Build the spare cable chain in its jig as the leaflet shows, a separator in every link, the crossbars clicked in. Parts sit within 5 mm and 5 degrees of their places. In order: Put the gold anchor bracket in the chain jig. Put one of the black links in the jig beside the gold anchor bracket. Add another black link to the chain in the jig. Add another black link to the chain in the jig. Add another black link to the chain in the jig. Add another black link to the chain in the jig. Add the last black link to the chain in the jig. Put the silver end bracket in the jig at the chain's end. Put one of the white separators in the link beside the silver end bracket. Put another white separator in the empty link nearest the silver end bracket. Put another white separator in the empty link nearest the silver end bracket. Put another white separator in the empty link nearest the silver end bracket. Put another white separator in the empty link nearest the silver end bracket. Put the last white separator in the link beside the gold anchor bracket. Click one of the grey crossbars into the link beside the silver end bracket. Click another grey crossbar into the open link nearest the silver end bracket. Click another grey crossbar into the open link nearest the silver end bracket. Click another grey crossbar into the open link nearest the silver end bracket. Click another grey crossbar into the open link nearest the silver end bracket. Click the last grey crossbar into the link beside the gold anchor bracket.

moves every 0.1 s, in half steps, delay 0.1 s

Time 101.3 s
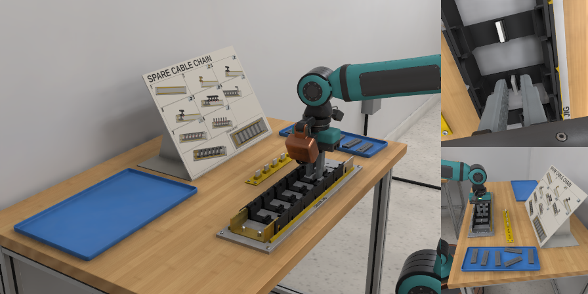C522 R558657591500600500583500445016

R487454528
R476458559
R461470590
R453484610
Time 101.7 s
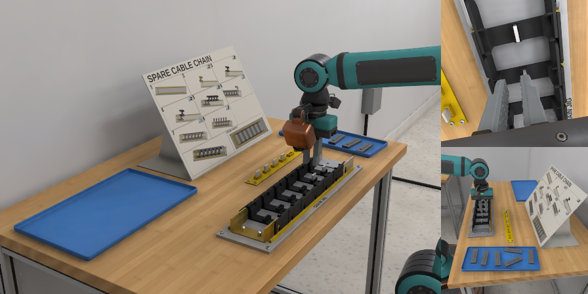C522 R557651595500600500583500445016

R450494620
R450502624
R451512619502502499500
R456526608
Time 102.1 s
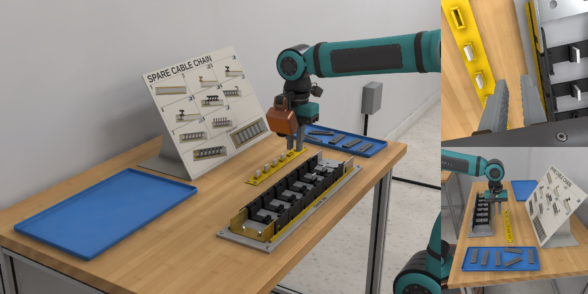C522 R549649614500600499583500445016

R469536576
R485538542
R496526515
hold
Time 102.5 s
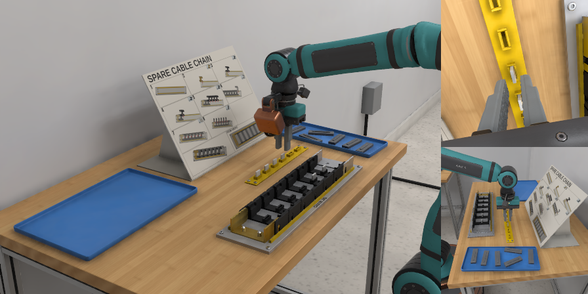C522 R542655630500600499583499444016

hold
hold
R502506499
R502514499
R502522499
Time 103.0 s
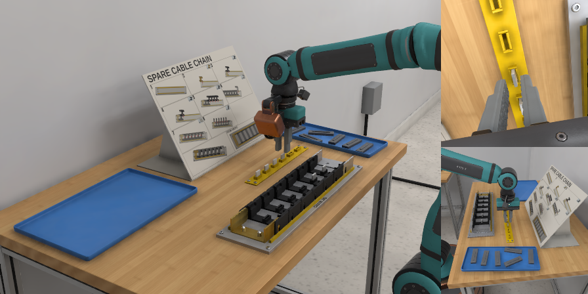C522 R542656630500600500583500444016

R502524499
R502518499
hold
R502502499
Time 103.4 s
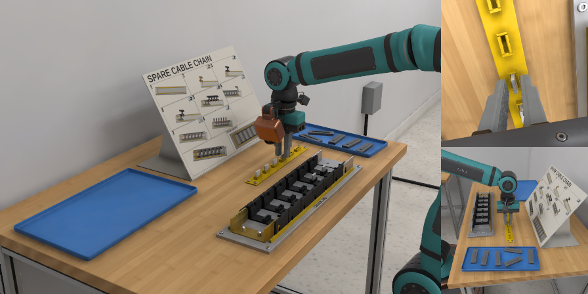C522 R542660630500600500583500444016

hold
R502498499501500502484
hold
hold
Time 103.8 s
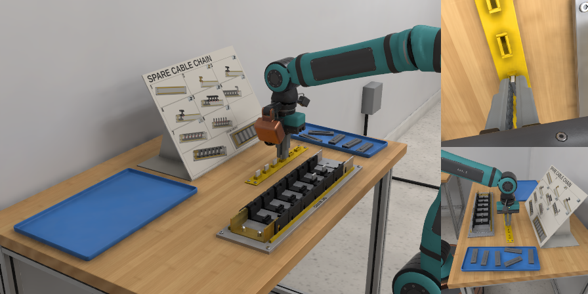C522 R542660630500600500583500444003

hold
R500494500
R500484500
R502472499
R501460497
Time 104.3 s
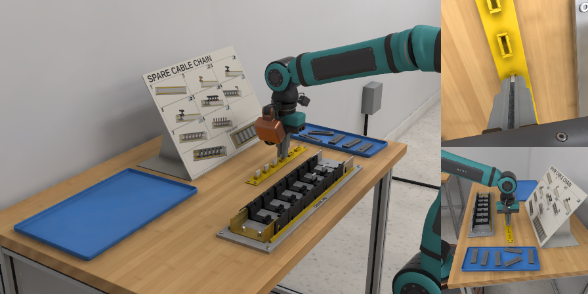C522 R542660630500600500583500444003

R503452483
R507444457
R514448423
R519462393
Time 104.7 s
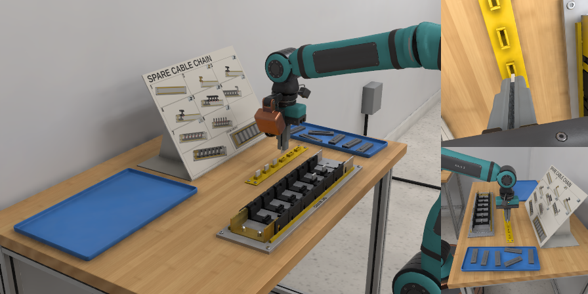C522 R542653628500600500583501444003

R522480375
R520492366
R521498363
R521500363497498499500
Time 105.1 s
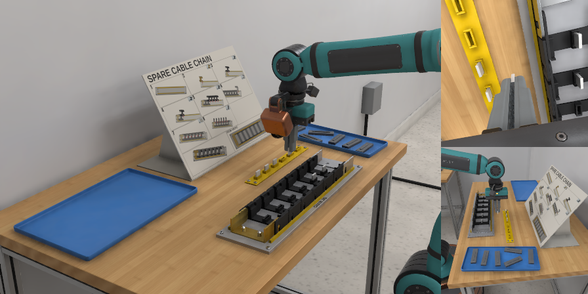C522 R546648608500600501583501444003

R521506367
R520520376
R517534402
R512542442
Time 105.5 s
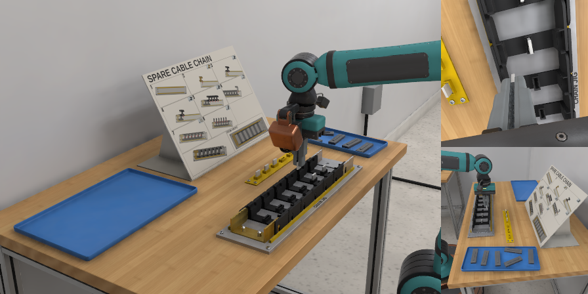C522 R549649586500600501583500445003

R505536475
hold
hold
R500500500
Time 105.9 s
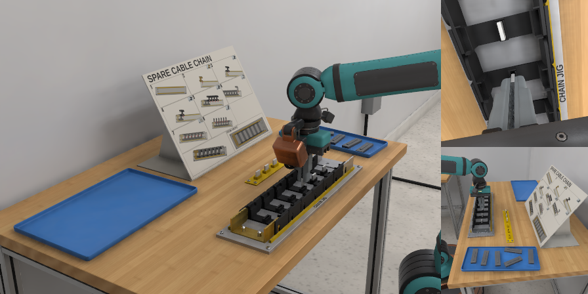C522 R550655579500600500583500445003

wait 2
R499502498
R499504498
R499506498
R500508500
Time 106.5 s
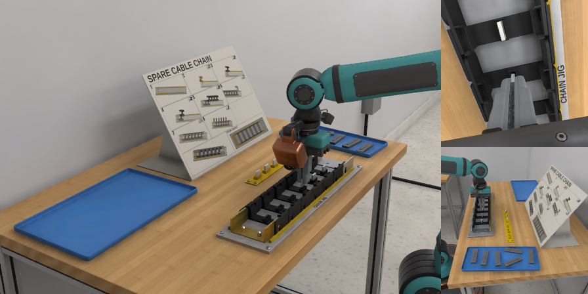C522 R550656579500600500583500445003

R502510499
R502512499
R502512499
R502512499
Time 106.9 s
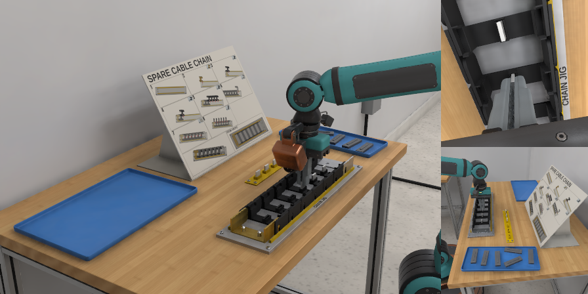C522 R550657579500600500583500445003

hold
hold
R501502497500500500513
hold
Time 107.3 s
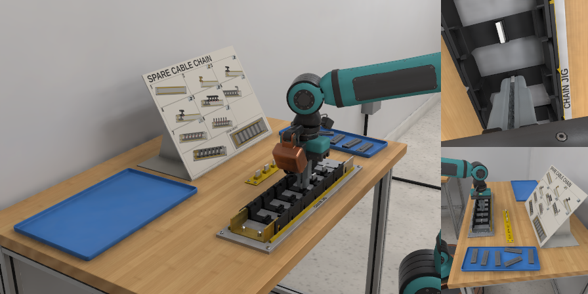C522 R550658579500600500583500445003

hold
R500498500
hold
R500490500
R502480499
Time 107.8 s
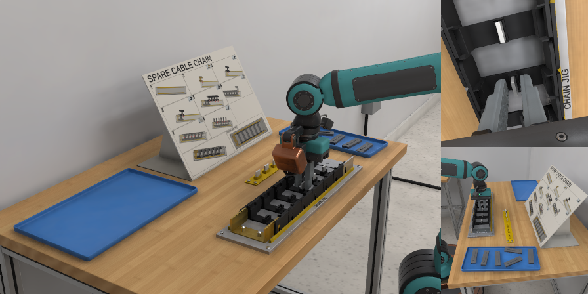C522 R550659579500600500583500445016

R502466499
R501458504
R491454530
R479458562
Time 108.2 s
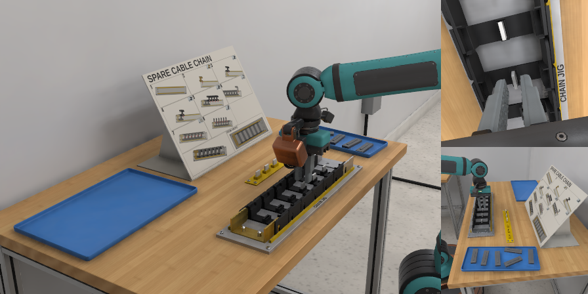C522 R550653579500600500583500445016

R467470596
R459484619
R456494630
R457502634
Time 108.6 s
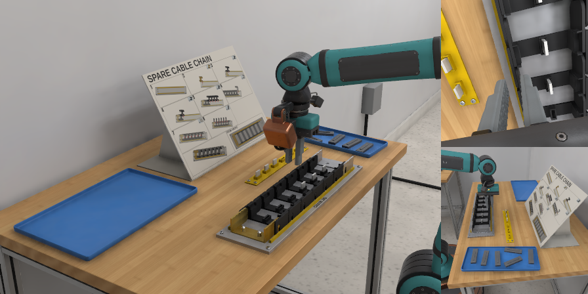C522 R544649595500600499583500445016

R458512629
R463524618503502501500
R474534584
R486536548
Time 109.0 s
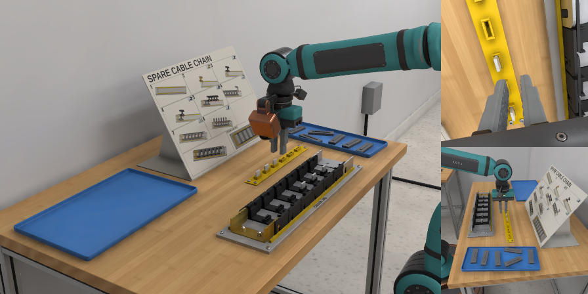C522 R537651617500600499583500444016

R495528518
hold
hold
R502498499
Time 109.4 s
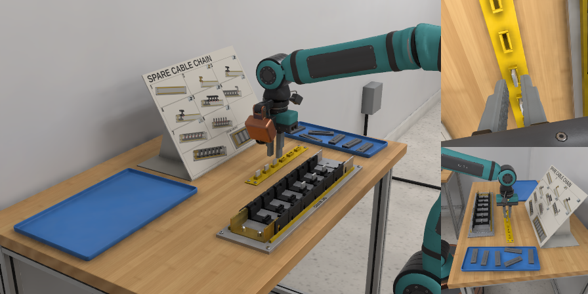C522 R536656621500600500583500444016

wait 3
R502506499
R502512499
R502520499
R502522499
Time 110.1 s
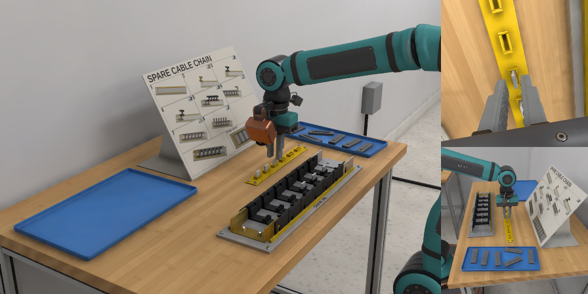C522 R536657621500600500583500444016

R502518499
R502510499
hold
R502500499
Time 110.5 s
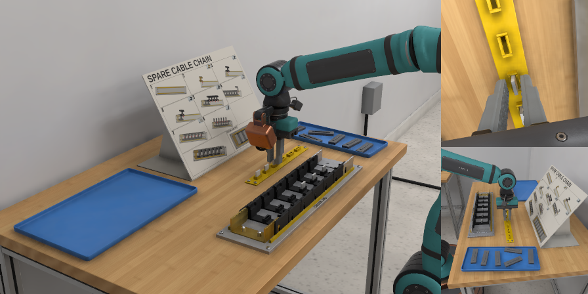C522 R536660621500600500583500444016

R502498499500500500484
hold
hold
hold
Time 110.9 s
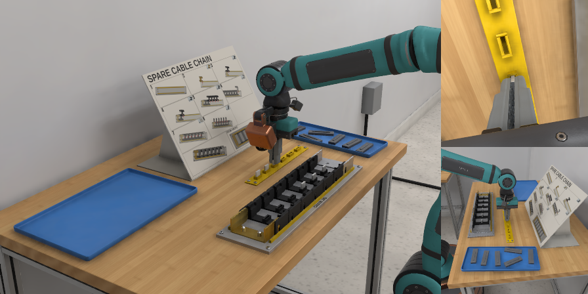C522 R536660621500600500583500444003

R502494499
R502486499
R502472499
R502460499
R503450483
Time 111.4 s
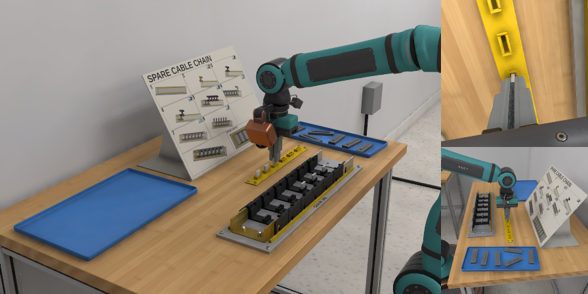C522 R536658621500600500583500444003

R506444455
R510448418
R512462386500498500500
R516480366
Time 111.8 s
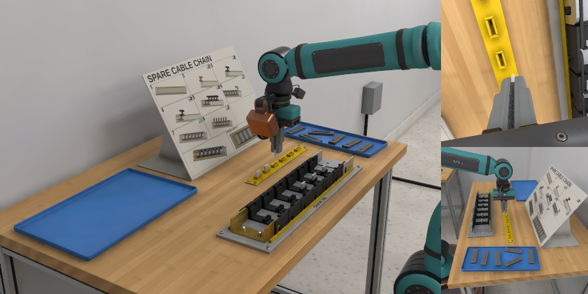C522 R537649612500600501583501444003

R517492358
R517498356
R517500356
R517506359
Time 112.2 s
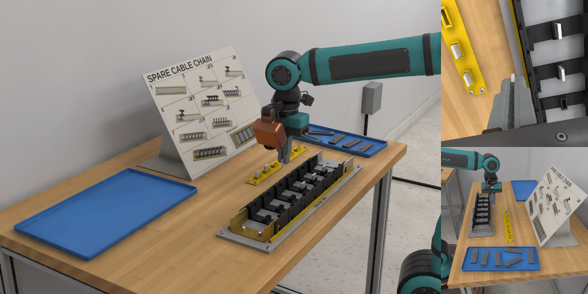C522 R539648589500600501583501445003

R517518366
R512532396
R508542437
R504538473
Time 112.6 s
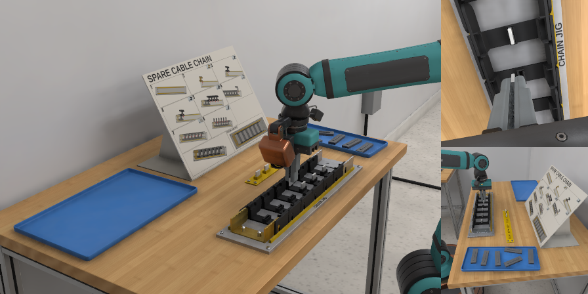C522 R542651568500600501583501445003

R502524492497500499500
hold
hold
hold
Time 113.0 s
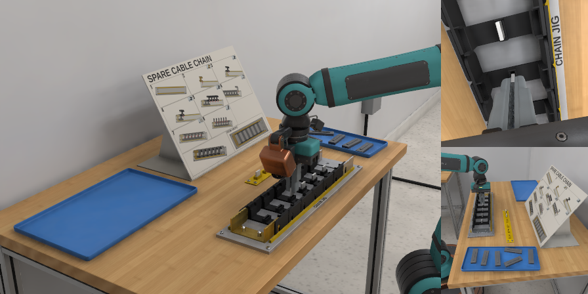C522 R542655566500600500583500445003

R500502500
R500504500500498500500
R500506500
R502508499
R502510499
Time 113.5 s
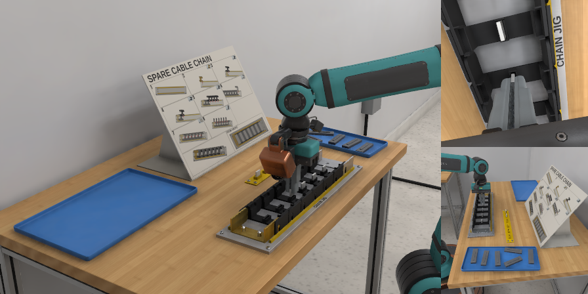C522 R542656566500600500584500445003

R502512499
R501512497
R501510497
hold
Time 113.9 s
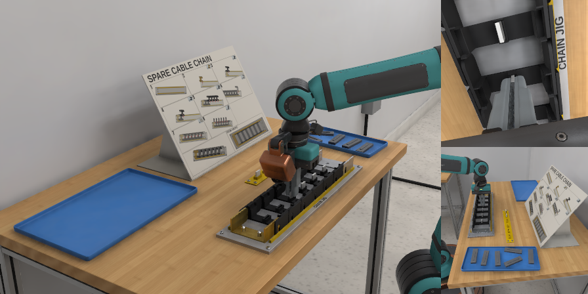C522 R542658566500600500584500445003

hold
R500502500500500500513
hold
hold
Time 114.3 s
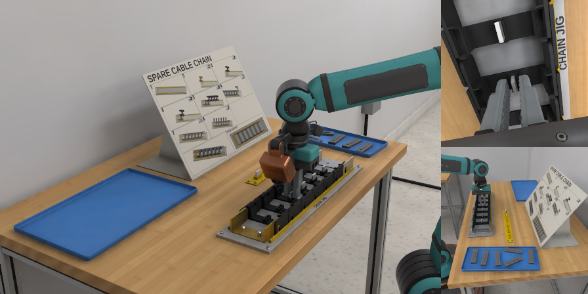C522 R542658566500600500584500445013

R502498499
R502496499
R502488499
R502480499
R502468499
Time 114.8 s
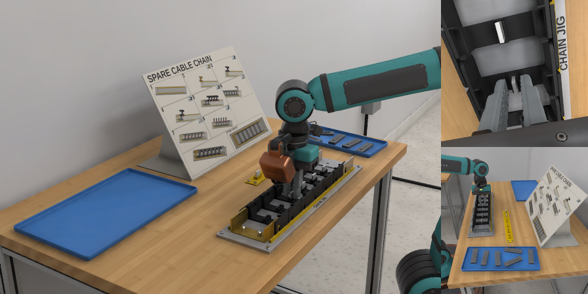C522 R542658566500600500584500445016

R499460503
R495456525
R486456552
R479470581
